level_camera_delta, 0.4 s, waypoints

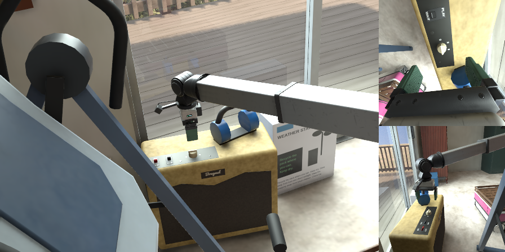R -94 914 1393, 0 100 0, -15 0 99, 94. Camera 1453, -6 54 84, 99 11 0

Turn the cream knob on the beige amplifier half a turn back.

R500478500500500500500
